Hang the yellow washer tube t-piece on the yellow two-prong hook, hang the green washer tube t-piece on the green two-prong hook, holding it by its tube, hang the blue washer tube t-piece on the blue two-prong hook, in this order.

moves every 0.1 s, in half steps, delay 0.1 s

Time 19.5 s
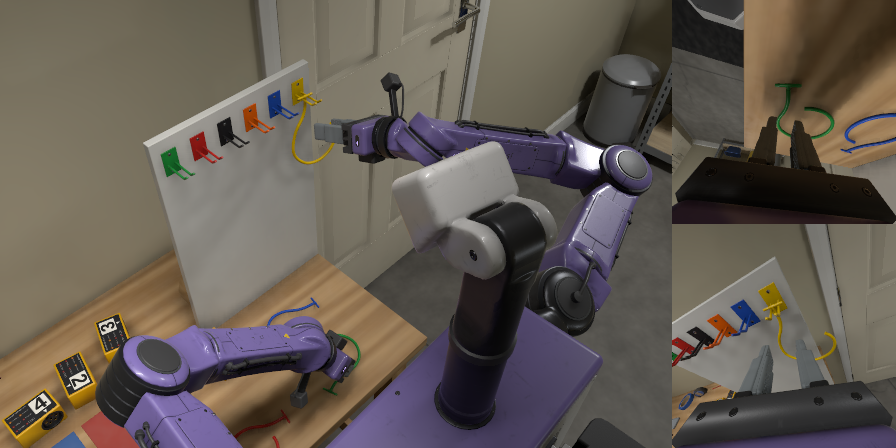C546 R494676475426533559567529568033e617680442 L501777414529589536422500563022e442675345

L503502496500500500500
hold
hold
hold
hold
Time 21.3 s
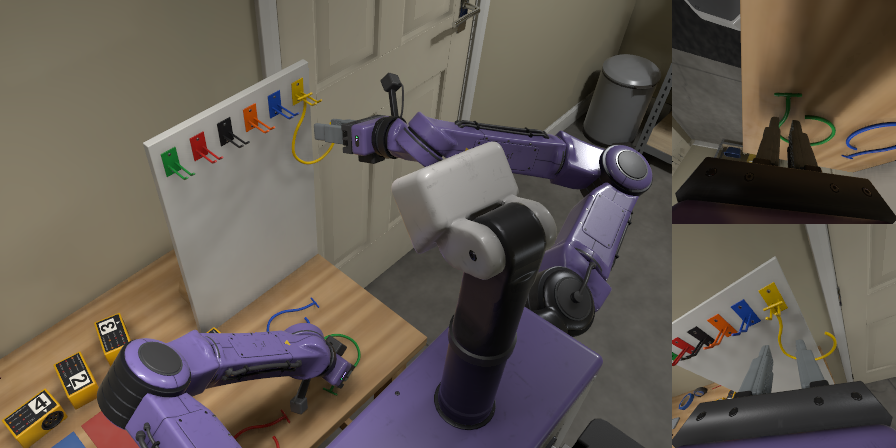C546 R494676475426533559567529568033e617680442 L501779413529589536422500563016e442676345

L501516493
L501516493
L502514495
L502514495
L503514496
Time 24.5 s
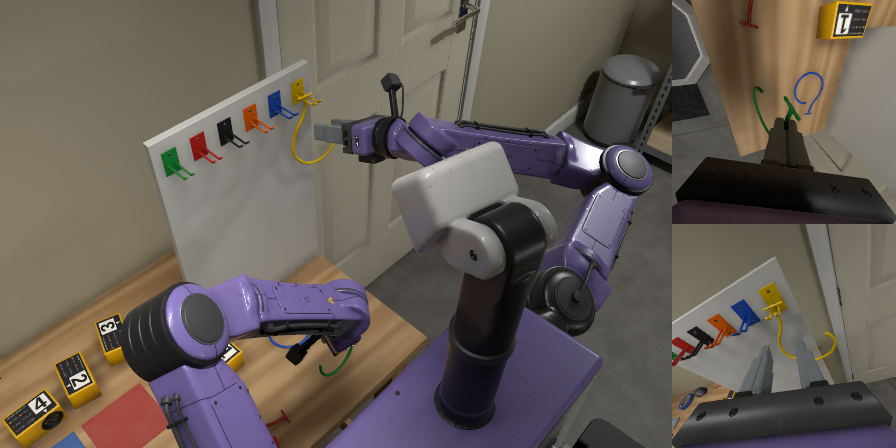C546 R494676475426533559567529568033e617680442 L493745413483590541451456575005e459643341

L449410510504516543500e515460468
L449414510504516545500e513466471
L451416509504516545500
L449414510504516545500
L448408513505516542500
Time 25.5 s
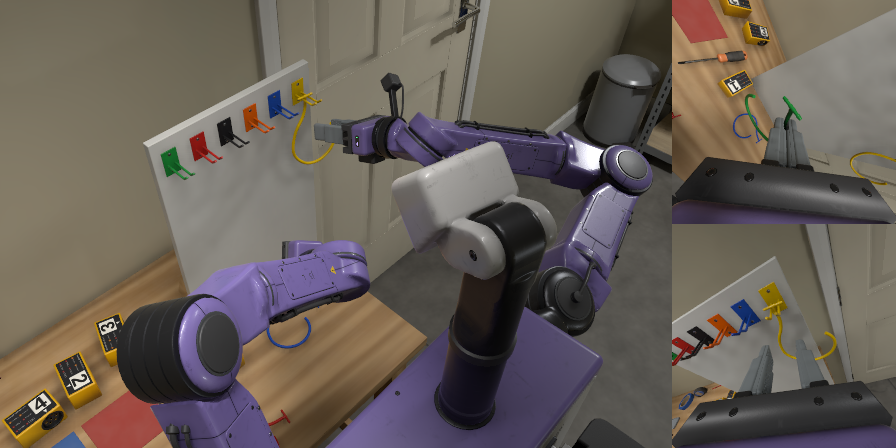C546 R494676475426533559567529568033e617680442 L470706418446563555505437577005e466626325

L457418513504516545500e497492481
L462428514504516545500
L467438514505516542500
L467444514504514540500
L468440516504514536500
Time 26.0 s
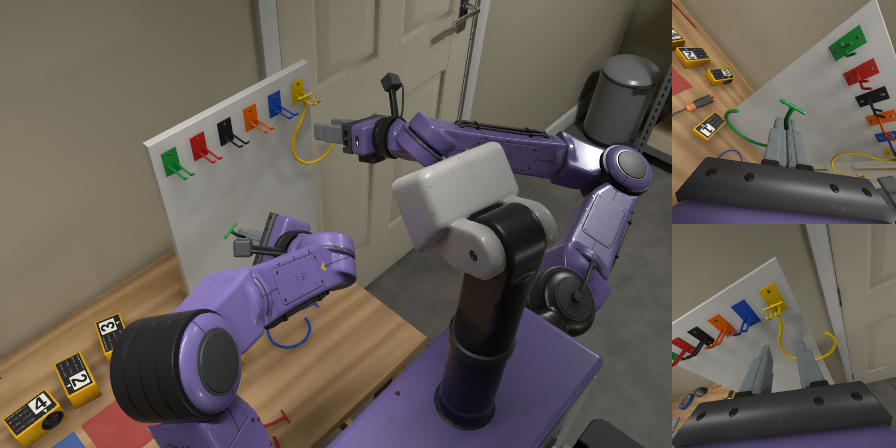C546 R494676475426533559567529568033e617680442 L460689422436543564533441573005e468623319

L467436519505512533500
L471438519504508522500e481506494
L479448515
L487466509
hold
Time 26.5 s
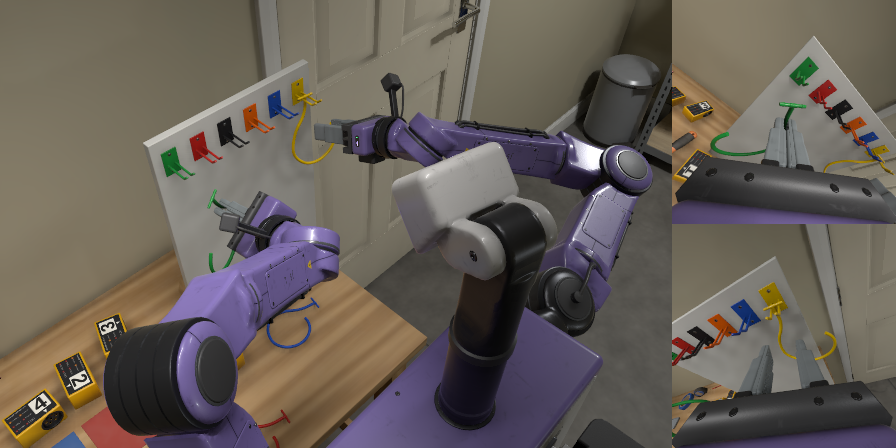C546 R494676475426533559567529568033e617680442 L453675426434527570550447569005e466622315

hold
hold
hold
hold
hold
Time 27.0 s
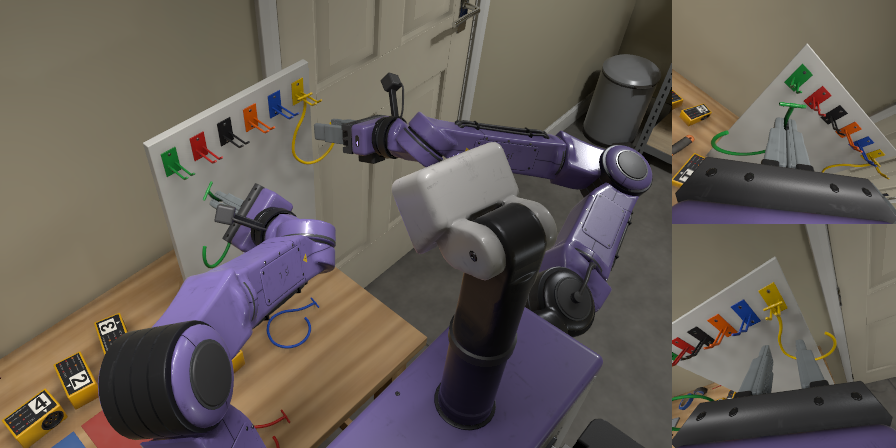C546 R494676475426533559567529568033e617680442 L453674426434527570550447568005e466622315

L498498501495514503500
L493496504491528504500
L488492504487540506500
L486494503487542506500
L487494504487544506500
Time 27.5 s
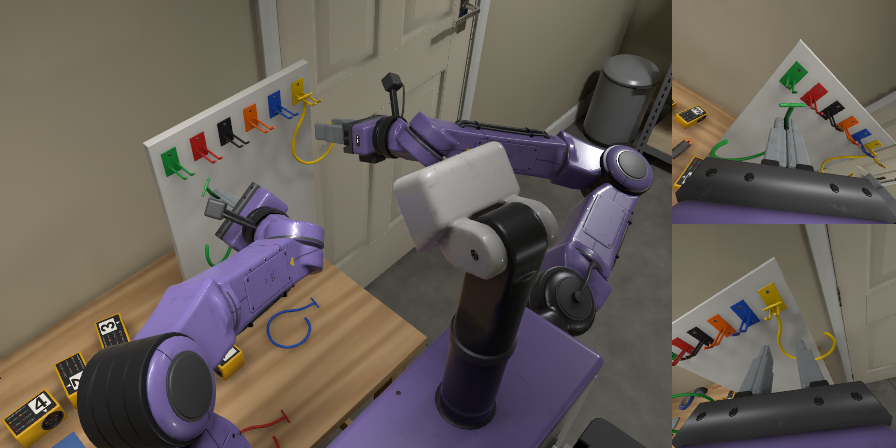C546 R494676475426533559567529568033e617680442 L452673427444530577562452563005e458624309

L488494508487542506500
L487496511489532505500e448530481
L484496513493522504500e462524495
L479498515
L478500518
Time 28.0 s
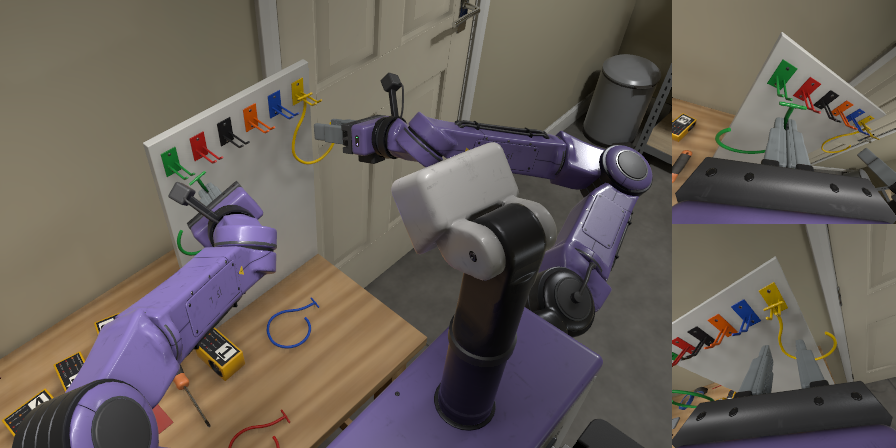C546 R494676475426533559567529568033e617680442 L448672429462534586576459550005e450628303

L480504519
L481508521
L482514518
L482514518
L483516515
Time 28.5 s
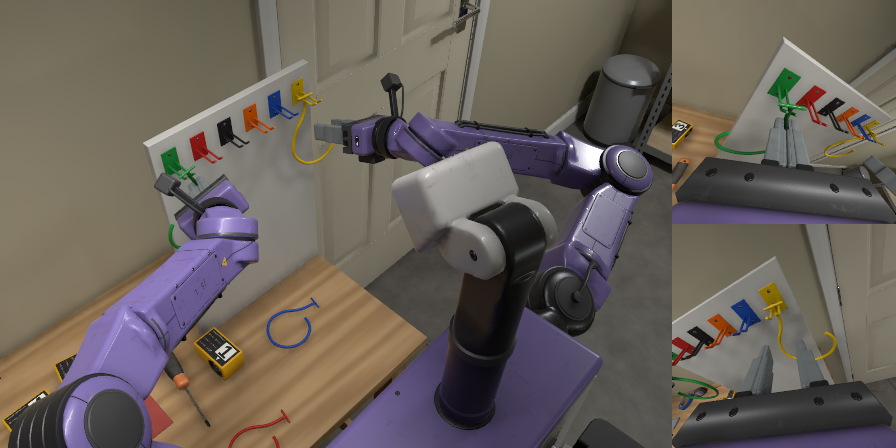C546 R494676475426533559567529568033e617680442 L443673434464535586577459549005e448630306

L485512514
hold
L497504504
hold
hold
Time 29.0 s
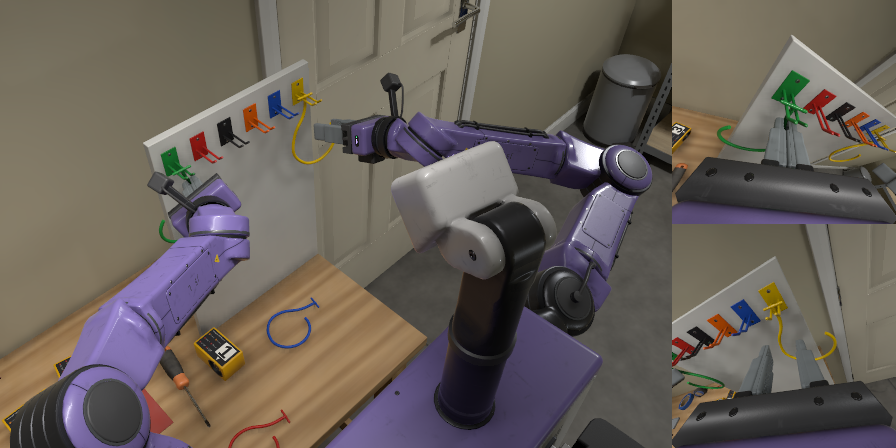C546 R494676475426533559567529568033e617680442 L441675437464534587577459549005e447631308

hold
L503502496500500500529
hold
hold
L501500497
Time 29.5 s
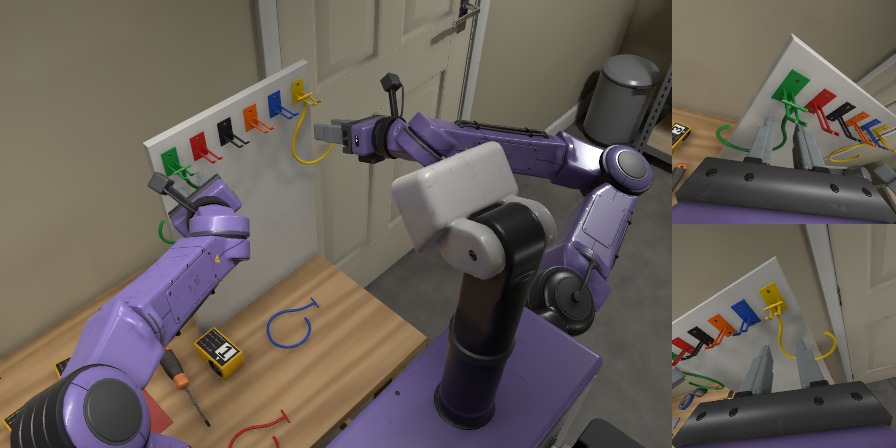C546 R494676475426533559567529568033e617680442 L441675437464535587577459549034e447631309

L505500488
L513500471
L525500452
L537500439
L543500438e496496466
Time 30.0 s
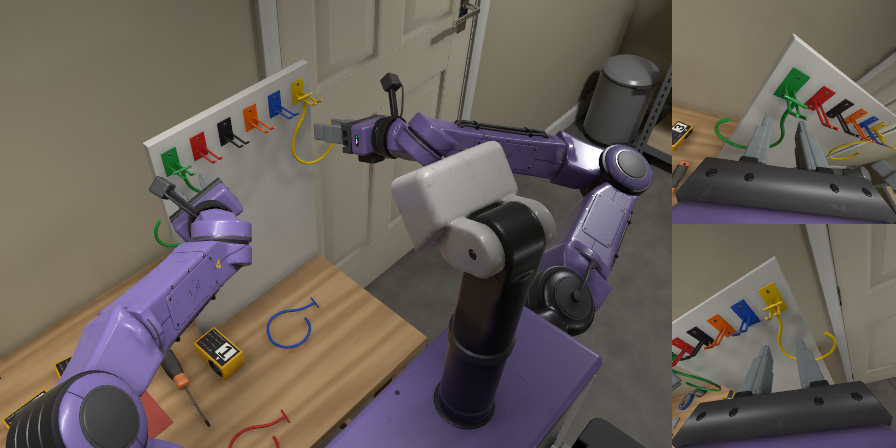C546 R494676475426533559567529568033e617680442 L443675432464534587577459549034e447630303

L545502446
L535502462
hold
L510502493500500500500
hold
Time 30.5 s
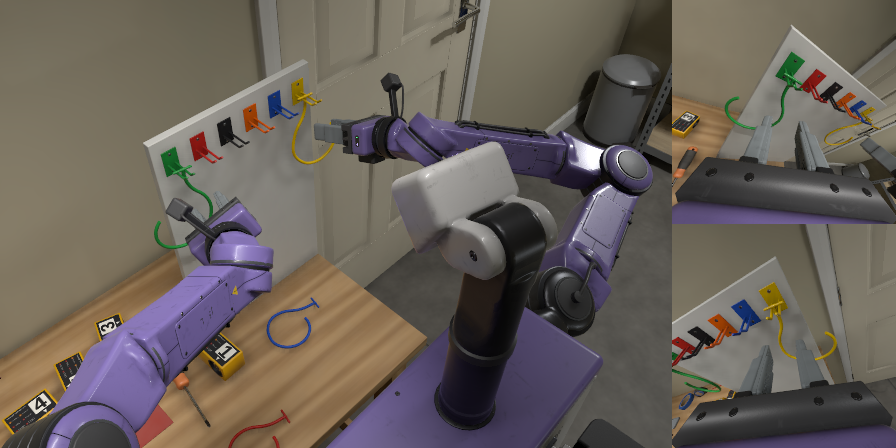C546 R494676475426533559567529568033e617680442 L450675424464534587577459549034e448629298

hold
hold
hold
hold
R511514504496504500500
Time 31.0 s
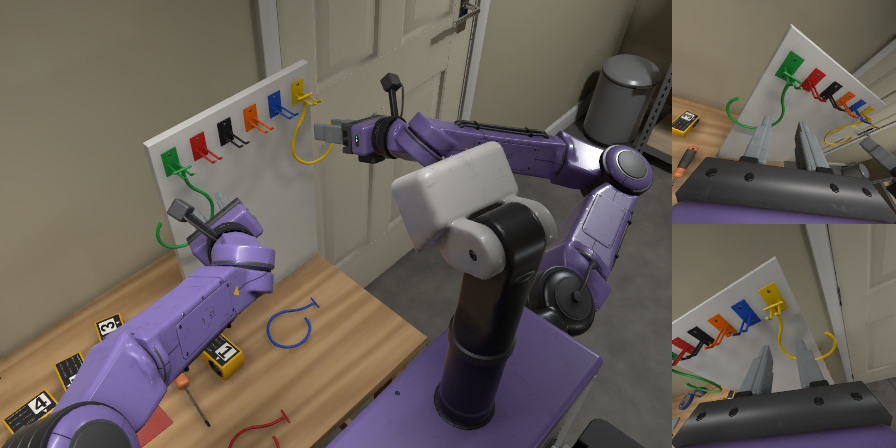C546 R494676475426533559567529568033e617680442 L450675424464534587577459549034e448629299

R521528510489508501500
R537552520480512501500
R552570528472518503500
R562586534466522504500
R568596538463524503497
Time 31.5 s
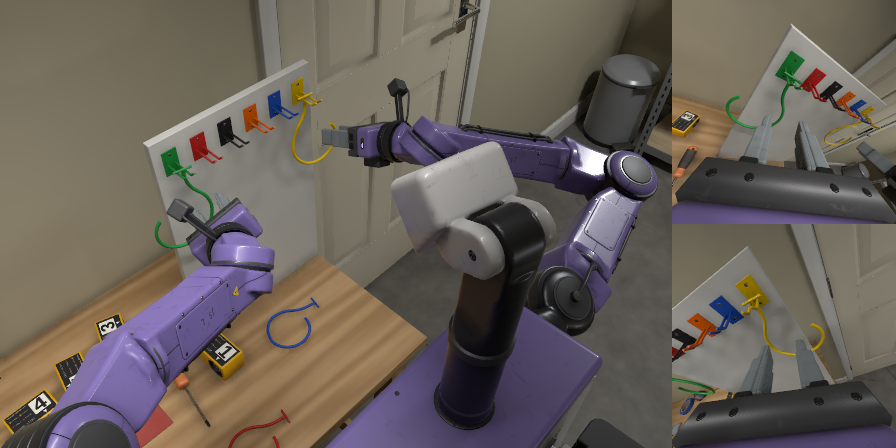C546 R498682478429538560571536561033e620682440 L450675424464534587577459549034e448629299

R569600539461524502500
R571602538461526502500
R571602538461526502500
R571600538461526502500
R570598537461526502500
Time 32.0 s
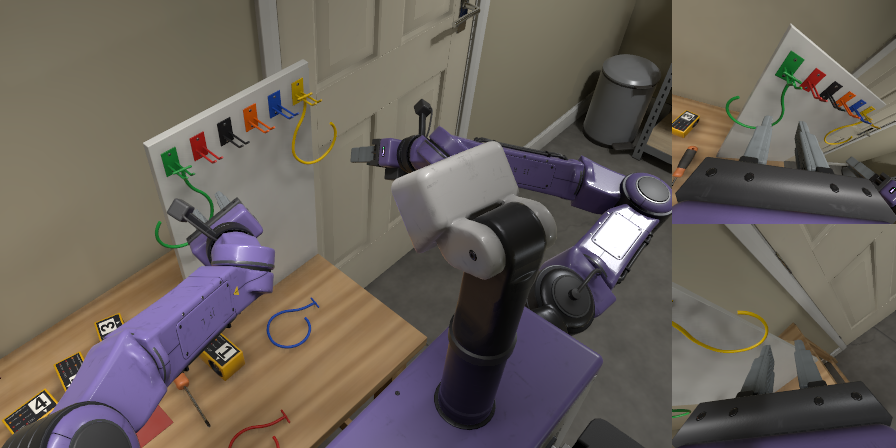C546 R513705487440555558579552532030e629690433 L450675424464534587577459549034e448629298

R566598534461526502500
R559596529461526502500
R549594522461526502497
R538588513461526502500
R526584507461526502500
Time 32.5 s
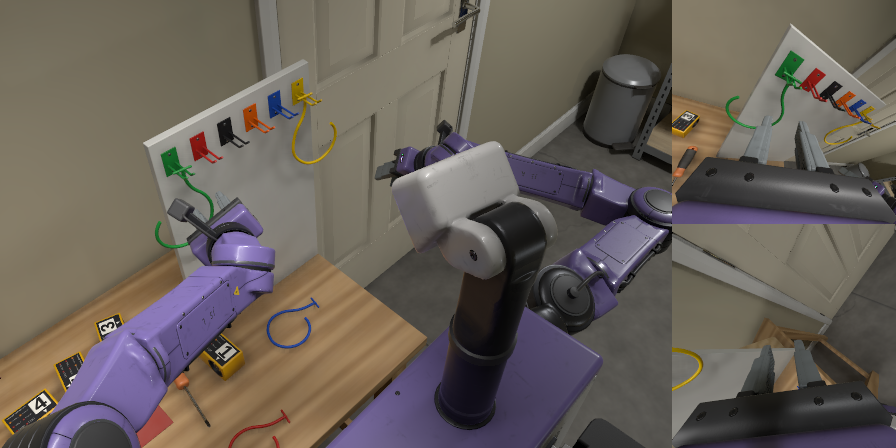C546 R525723493448568552581558504027e632692430 L450675424464534587577459549034e448629298

R514578497461524502500
R504576489461524502500
R490570480461524502500
R479568472461526502500
R467562465461526502500
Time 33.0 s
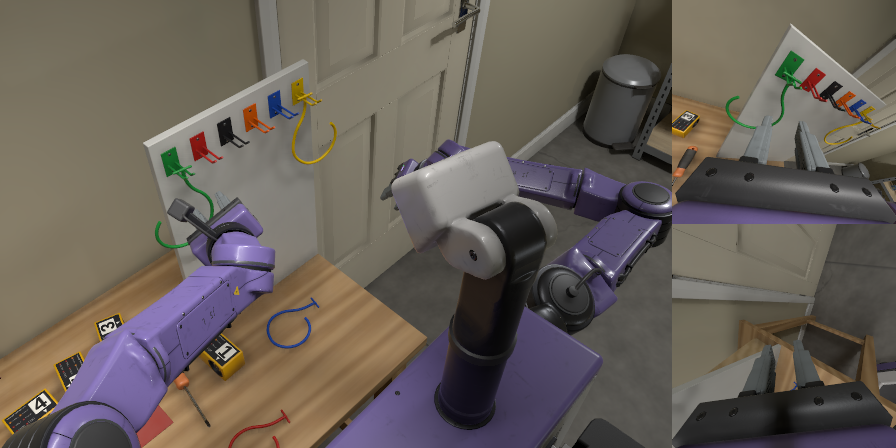C546 R527741493456582537578555470027e627690435 L450675424464534587577459549034e448629299

R456558457461526502497
R445554447461526502500
R435550441462526504500
R422546434462524504500
R416542430462524504500e410484552
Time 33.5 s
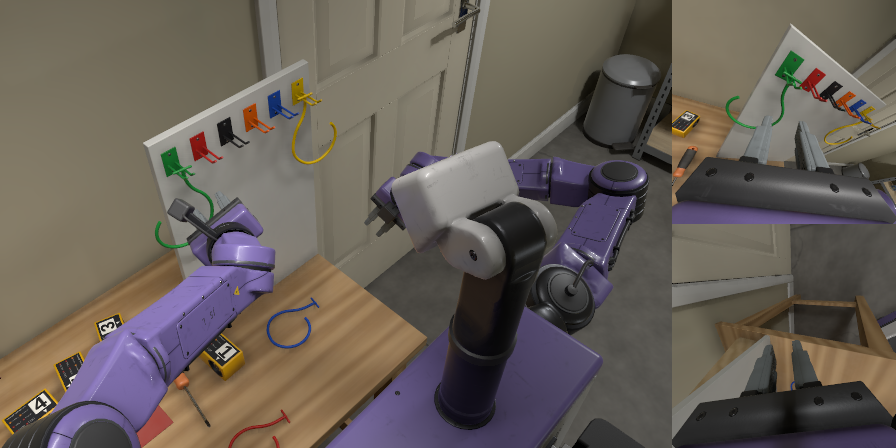C546 R516753483460589521568544442024e615685444 L450675424464534587577459549034e448629299

R411542426461524502500
R409540425461526502500
R408538423462526504500
R408538423460524504497
R405540422462524504497
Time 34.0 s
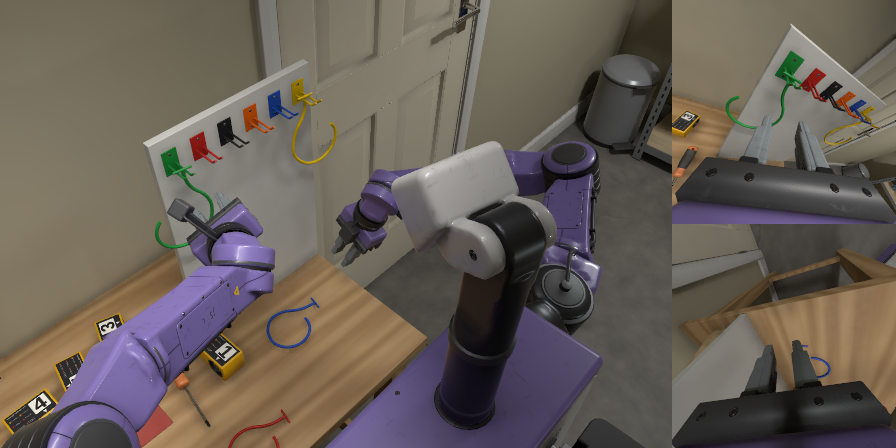C546 R497762468461592502555525420024e596684452 L450675424464534587577459549034e448629299

R406542424462524504500
R411548430464524504500
R425554439467522505500
R450556458478516504500
R474552475
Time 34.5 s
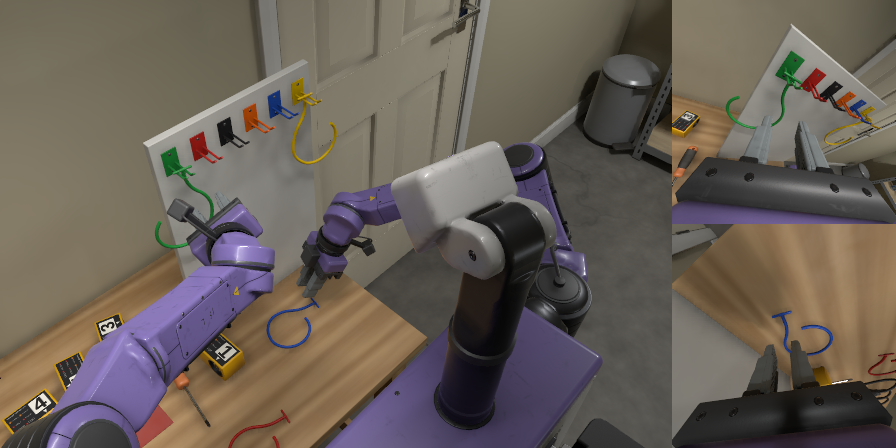C546 R480771455459590486541504409021e581688454 L450675424464534587577459549034e448629299

R493536490496502502500
hold
hold
hold
R502502499500500500497
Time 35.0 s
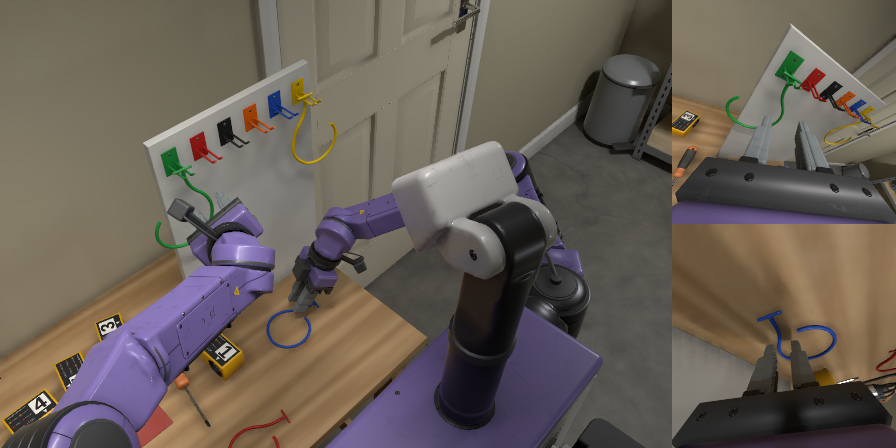C546 R476778452457589482538500408021e577692454 L450675424464534587577459549034e448629299

R503504501
R504508504
R505510506503502501497
R505512506
R504514504
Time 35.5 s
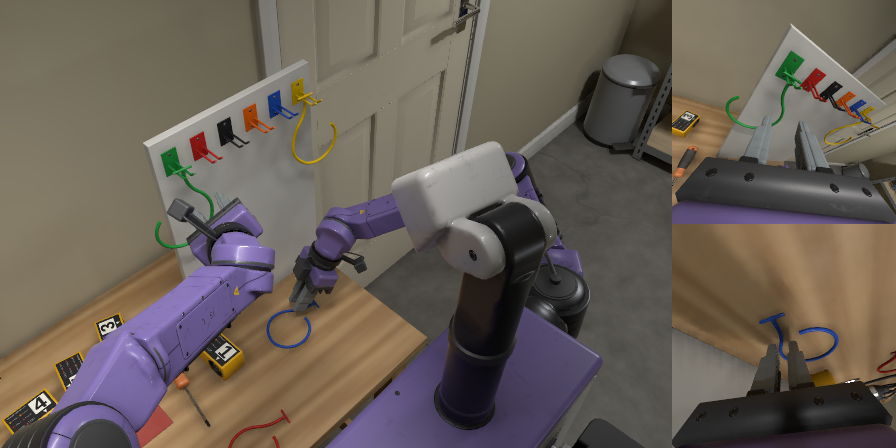C546 R476779453457589482538500407015e577693454 L450675424464534587577459549034e448629299

R504514503
R503514501
R503512501
R502512499
R504514498
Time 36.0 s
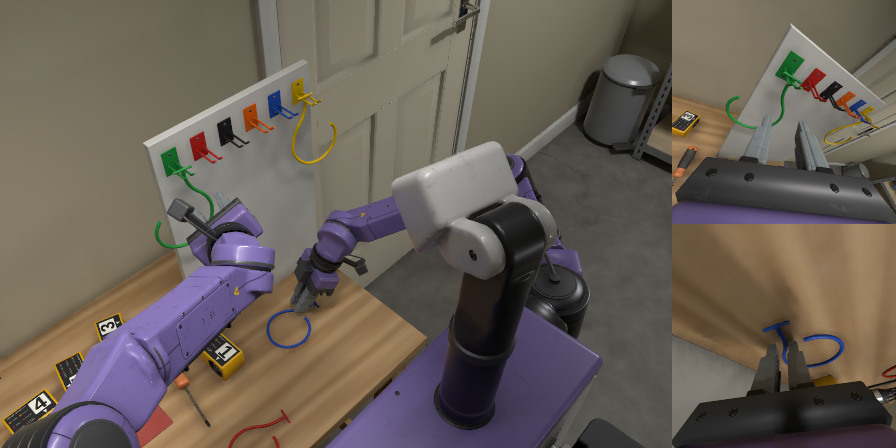C546 R477781454457589483537501407015e576694454 L450675424464534587577459549034e448629299

R503514496
hold
R501500497
hold
hold
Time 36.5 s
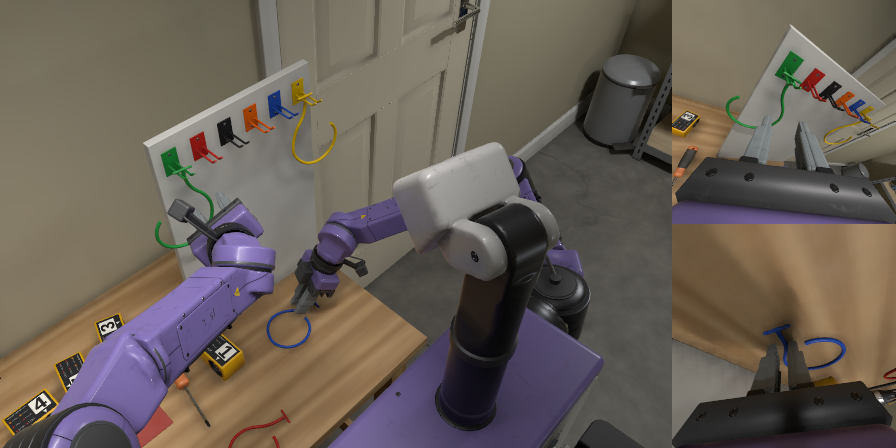C546 R477782454457588483537501407015e576694454 L450675424464534587577459549034e448629299

hold
R503500496
hold
R503500496500500500484
hold
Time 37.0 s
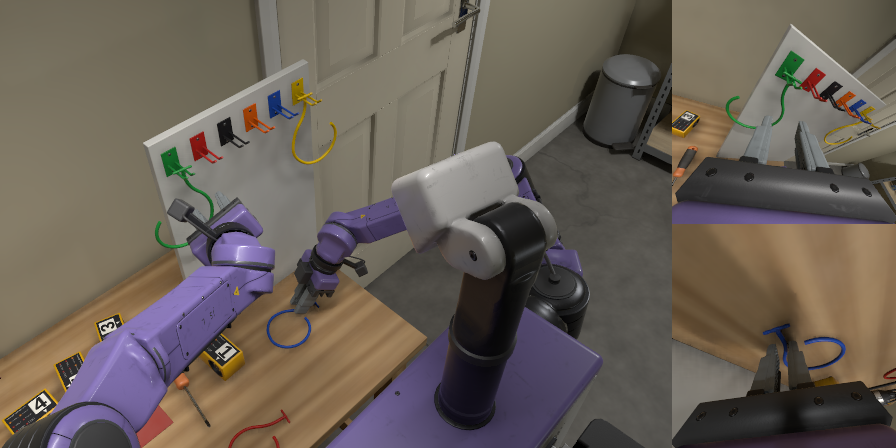C546 R477782454457589483537501407015e576694454 L450675424464534587577459549034e448629299

hold
hold
hold
hold
R504482498502500499500
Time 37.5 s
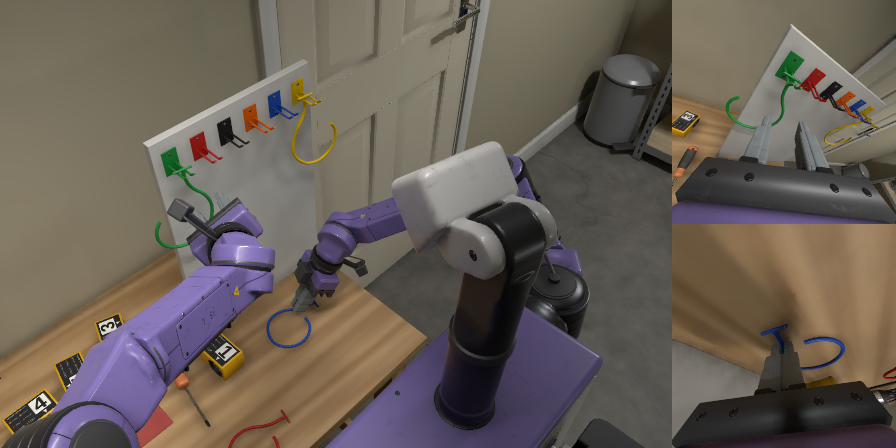C546 R477782454457589483537500407004e576694454 L450675424464534587577459549034e448629299

R508460494506498499500
R517434489518492496500
R525420483528486493500
R530412479537480488500
R532412479540480487500
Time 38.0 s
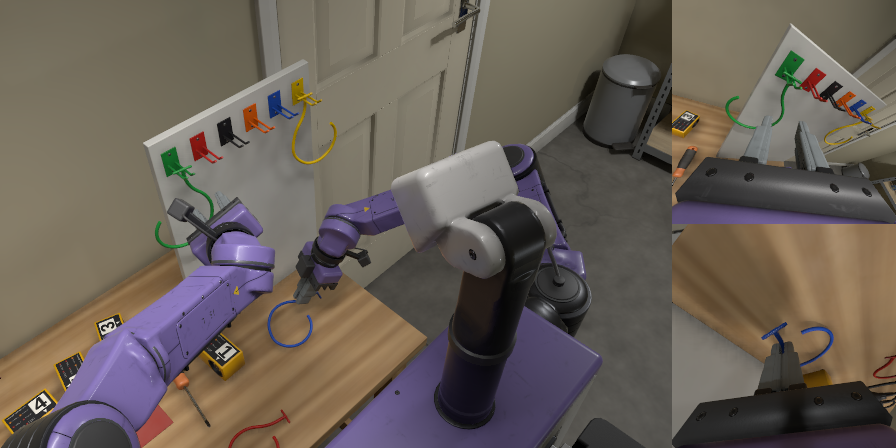C546 R479771452459591490542509410004e579688454 L450675424464534587577459549034e448629299

R531412482540478487500
R529410486540478487500
R526406489540478487500
R523402493542480486500
R520396495543480487500
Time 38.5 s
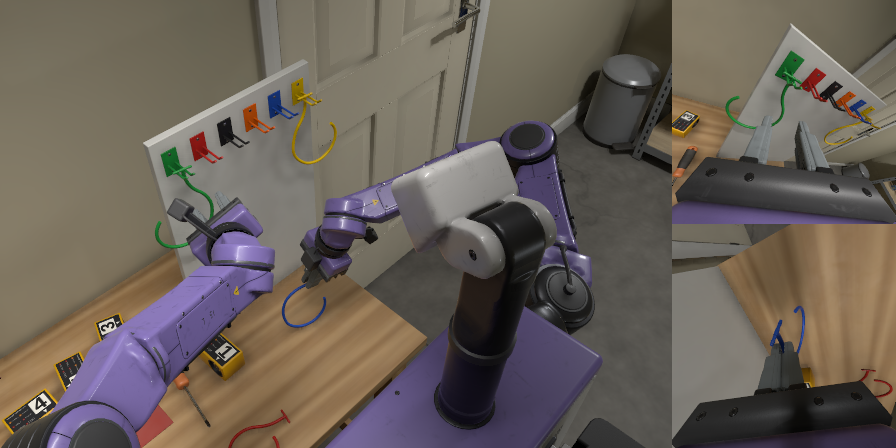C546 R485750449468594514558531425004e583673453 L450675424464534587577459549034e448629299

R519390497543480487500
R518388500542478486500
R517386503542478486500
R513388504542480486500
R513388504540480487500
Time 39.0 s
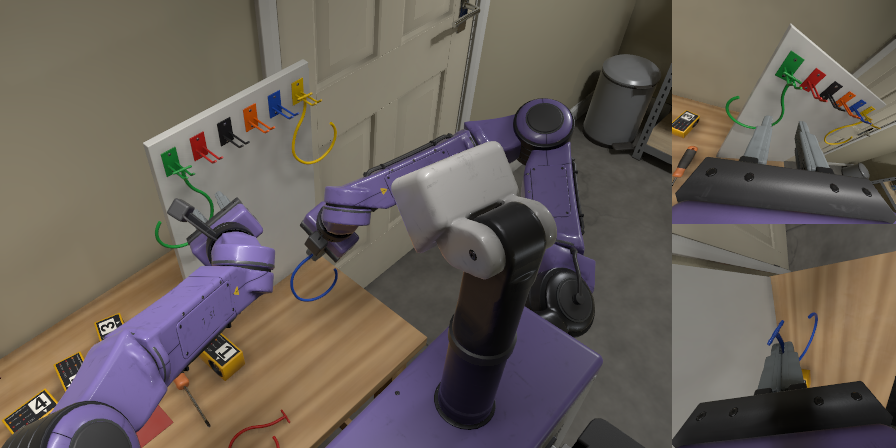C546 R488729450472589535570544444004e584662450 L450675424464534587577459549034e448629299

R512382505540480487500
R512374505538480487500
R510370506539480489500
R508374507541480488500
R505386511541480488500
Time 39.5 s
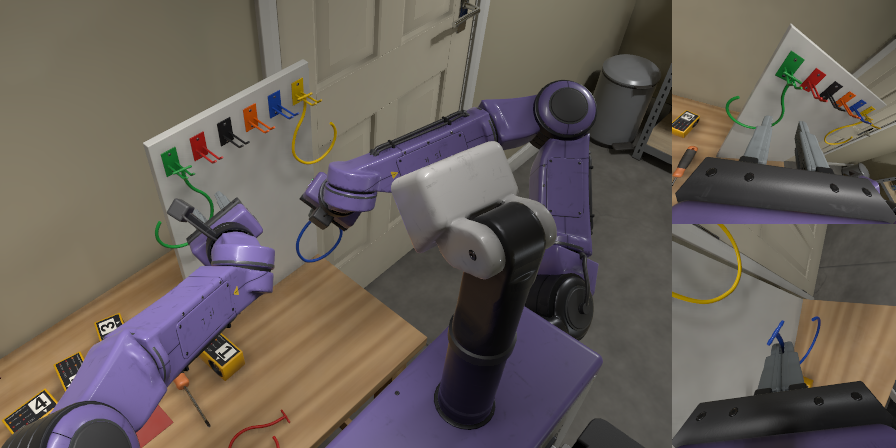C546 R490704451472579555581550469004e587648443 L450675424464534587577459549034e448629299

R502400513541480488500
R496418515539480489500
R492430515539482489500
R487432520535484489500
R484430521530486492500
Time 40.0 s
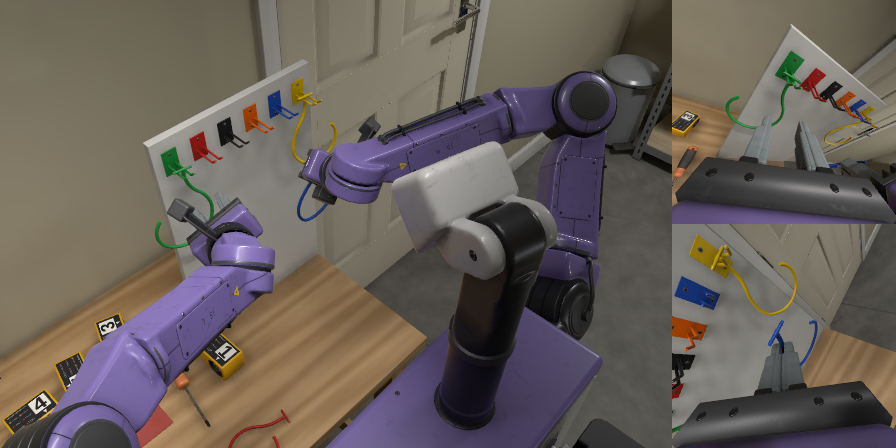C546 R489683455469561573588548498004e589638435 L450675424464534587577459549034e448629299

R484436521518490496500
R484446517
R492466511
hold
hold
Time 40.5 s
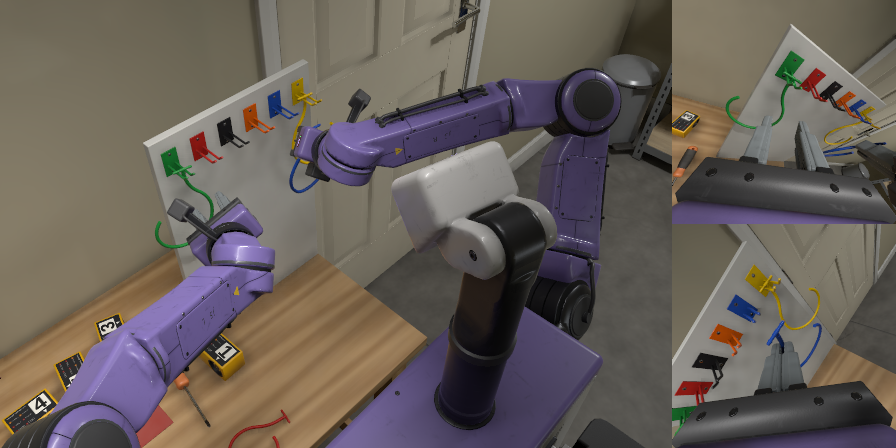C546 R486673458467556576589545505004e588636433 L450675424464534587577459549034e448629299

hold
hold
hold
hold
hold
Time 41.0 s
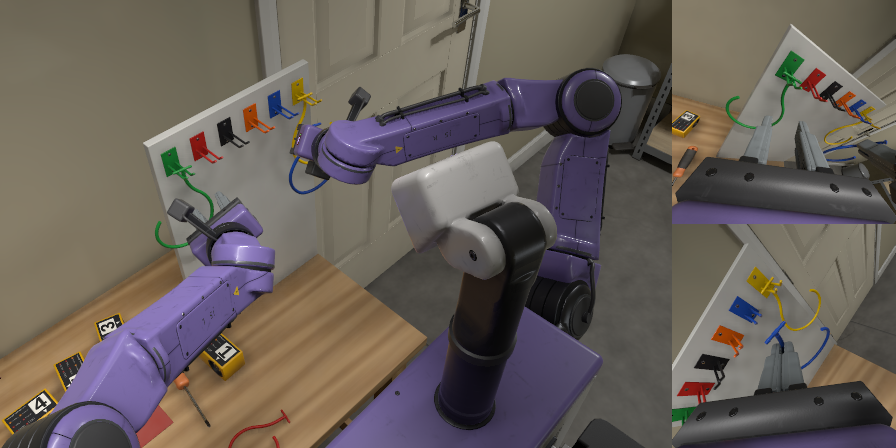C546 R486672459467556576589546505004e588636433 L450675424464534587577459549034e448629299

hold
hold
hold
hold
hold
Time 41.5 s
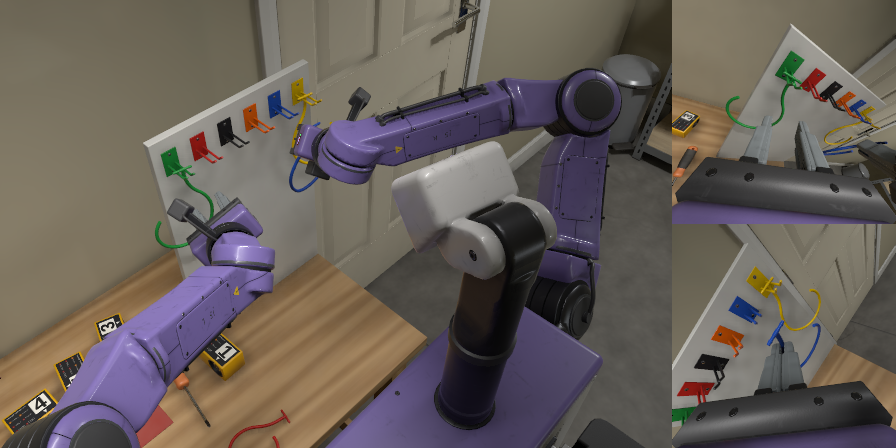C546 R486673459467556576589546505004e588636433 L450675424464534587577459549034e448629299

hold
R501500497
hold
hold
hold
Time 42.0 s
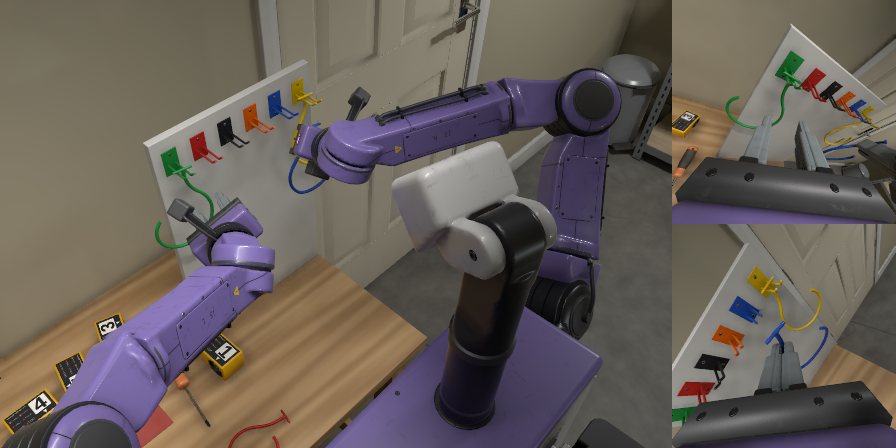C546 R486672458467556576589546505004e588636433 L450675424464534587577459549034e448629299

hold
hold
hold
R496500511504514498500
R488498521505528497500
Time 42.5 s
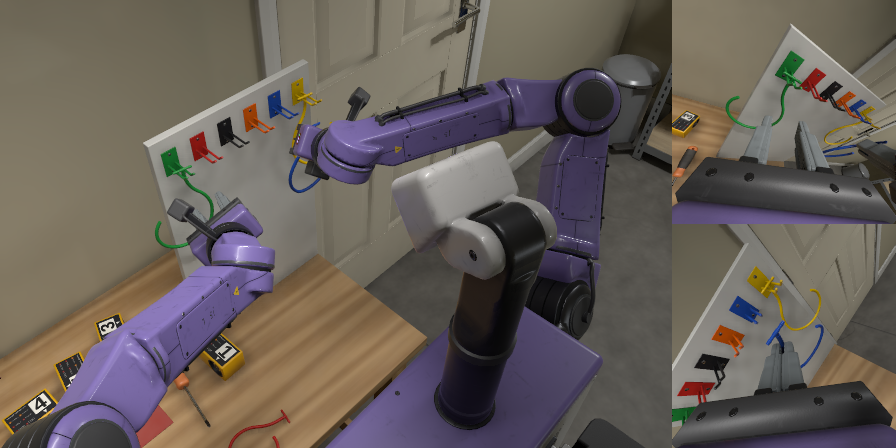C546 R486672459468556576589546504004e587635433 L450675424464534587577459549034e448629299

R482496531507538496500
R478494531507540496500
R479494529507534496500
R480496528505526497500
R481498525504516498500
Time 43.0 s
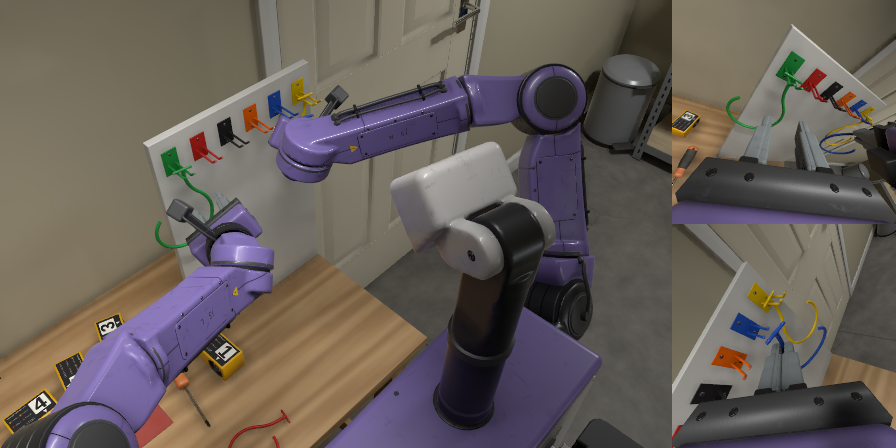C546 R481671465490553584589543483004e572630427 L449675424464534587577459549034e448629299

R482500522
R481504521
R481506521
R480510519
R482514518
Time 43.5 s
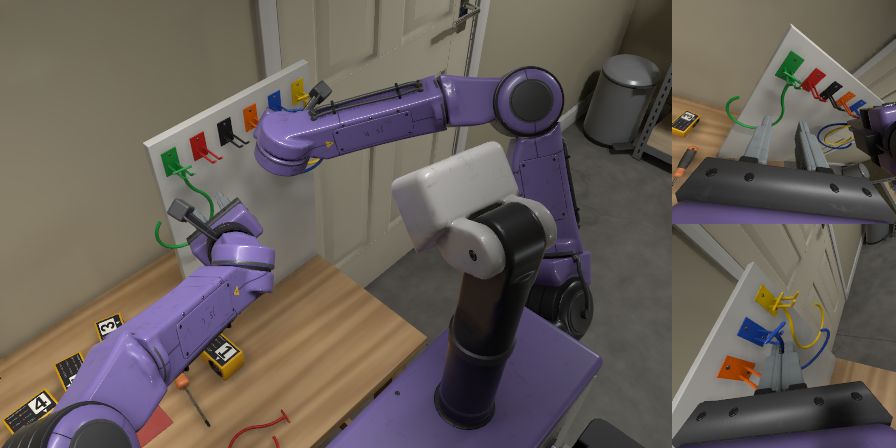C546 R477672471493553585588543480004e565631427 L450675424464534587577459549034e448629299

R485514514
R482516518
R483516515
hold
hold
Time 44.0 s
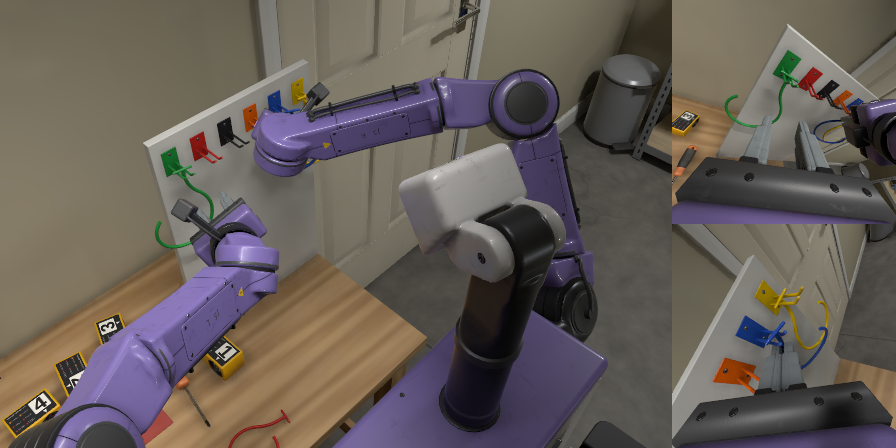C546 R476674472492552585588544481004e564632428 L451675423464534587578459548034e448629299

R486506507 L492506502
hold
hold
R492506502500500500500
hold
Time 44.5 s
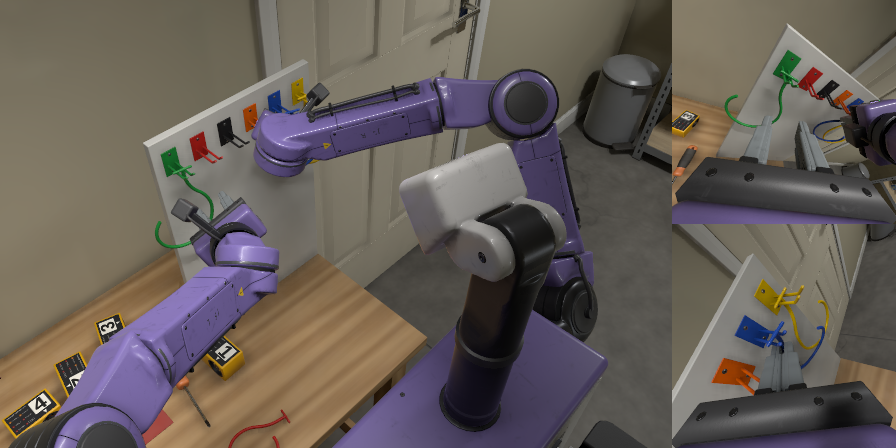C546 R476674472491552585588545482004e564632429 L451675423464534587578459548034e448629299

hold
hold
hold
R497504499500500500500
hold
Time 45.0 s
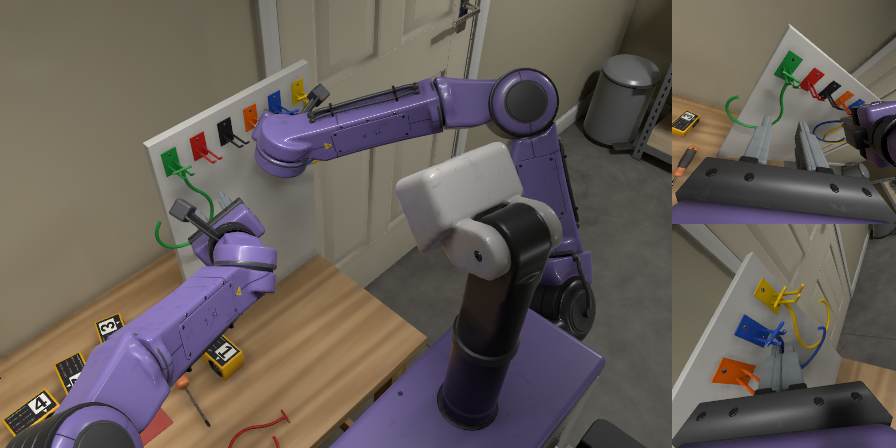C546 R475674472490552585587545482004e565632429 L450675424464534587577459549034e448629298

hold
hold
hold
R501502497500500500500
hold
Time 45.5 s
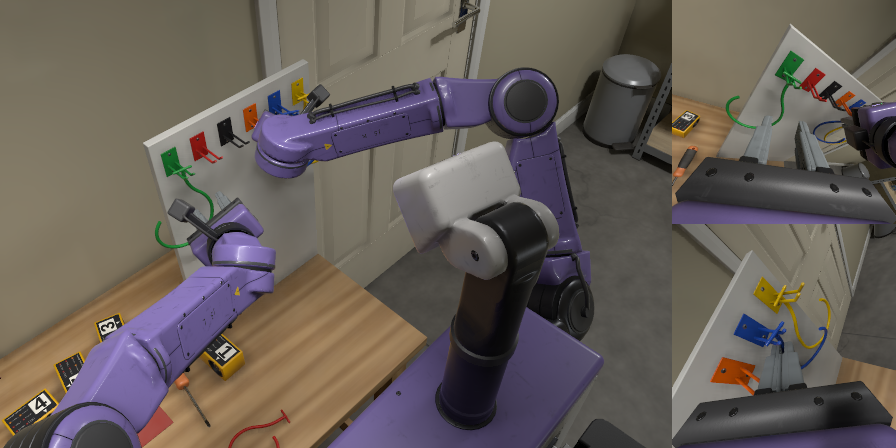C546 R475675472490552585587546482004e565633429 L450675424464534587577459549034e448629298

L499502498
hold
hold
R502500499500500500529
hold
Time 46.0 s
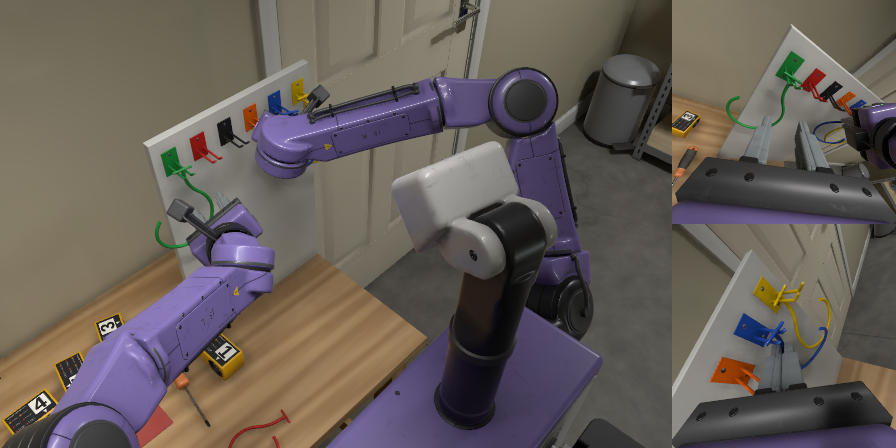C546 R475675472490552585587546482004e565633429 L450675424464534587577459549034e448629298

hold
R481490503 L493504499
R479492495499502498500
R479492479497504495500 L489506496
R483492462496506493510
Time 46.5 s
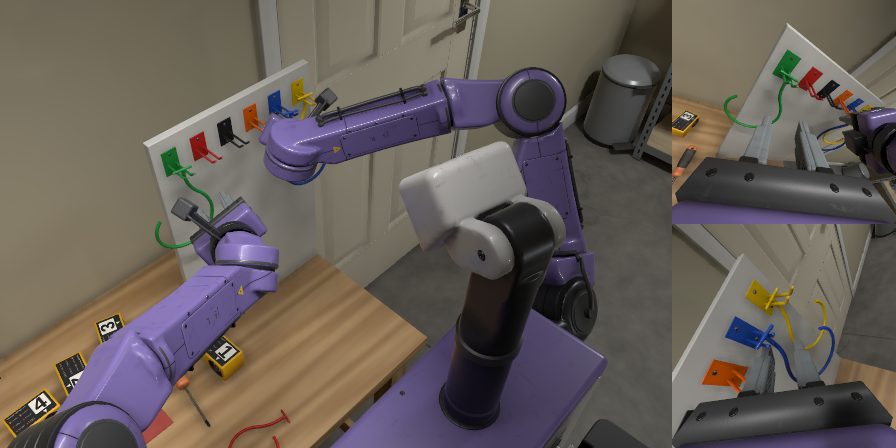C546 R478676472490551585587546483029e566633429 L451675424464534587578460548034e448629298

R495492436
R510488412500502496513
R534488398
R551488401503500496505
R563498428
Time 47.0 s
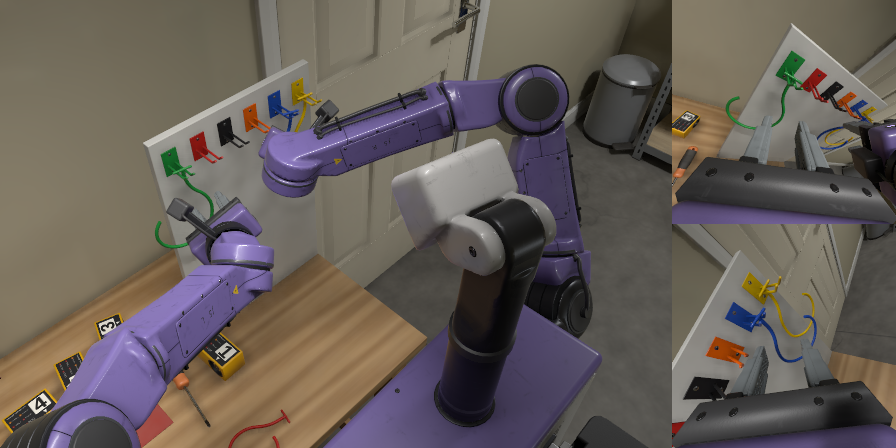C546 R481674457492552585588544481050e569628425 L448675423463534587577459549034e447629298

R561502461 L512500505
R542504486 L513502509
hold
R503500492 L498502496
L496500493
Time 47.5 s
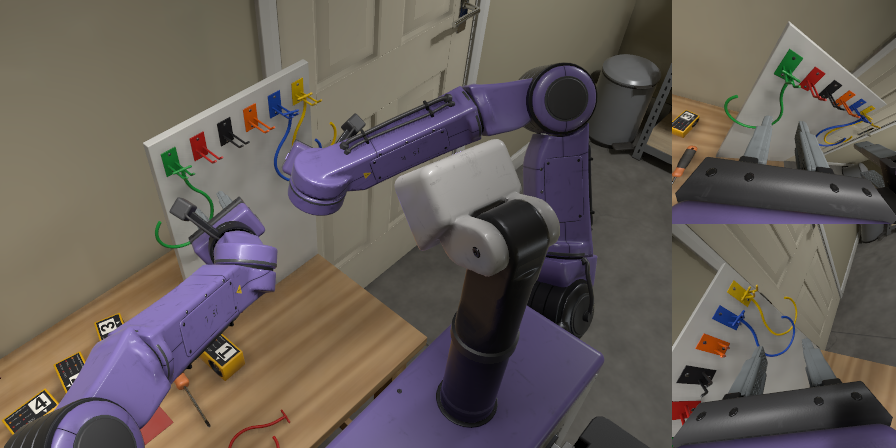C546 R489675452492553585588543481050e575627424 L450675424464534587577459549034e448629299

R499500494
L504500498
hold
hold
hold
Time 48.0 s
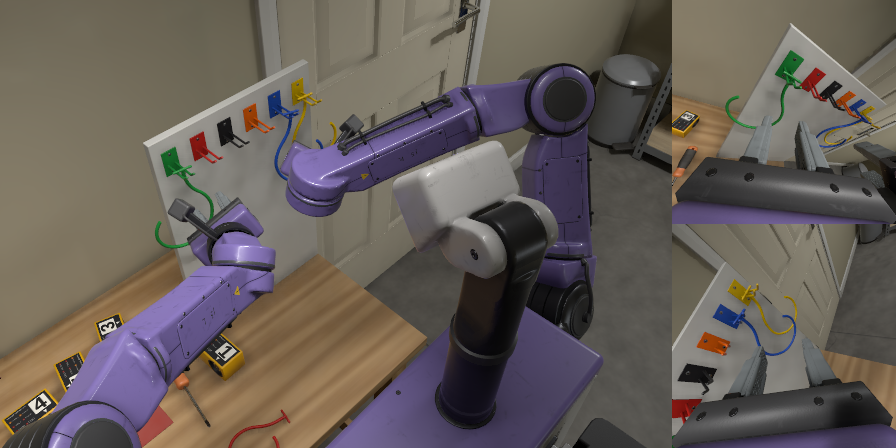C546 R489675452493553585588543481050e574627423 L450675424464534587577459549034e448629298

hold
R500500496
hold
hold
hold
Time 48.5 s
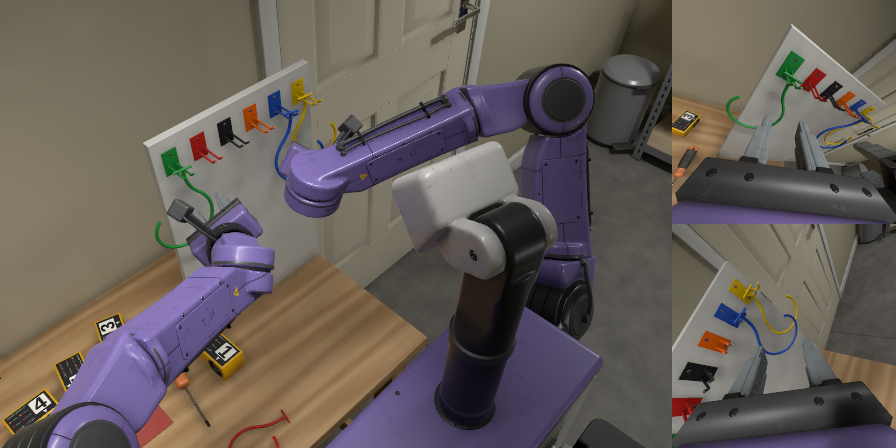C546 R488675452493553585588543481050e574627423 L450675424464534587577459549034e448629298

hold
R503500496
hold
hold
hold
